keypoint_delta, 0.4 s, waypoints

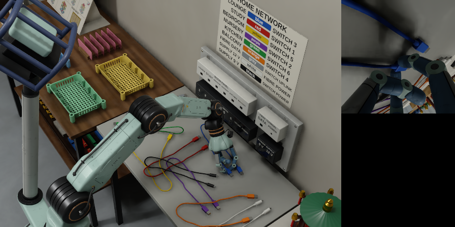R 234 1453 1172, 29 81 -51, 39 -58 -71, 20, tips 0 29 102, 12 1 144, -13 3 145. Base. Camera 1465, 0 70 72, 100 -1 0

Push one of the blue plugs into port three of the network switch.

R500496500501498497498504503t500500500i476496485m523493486 B500500500
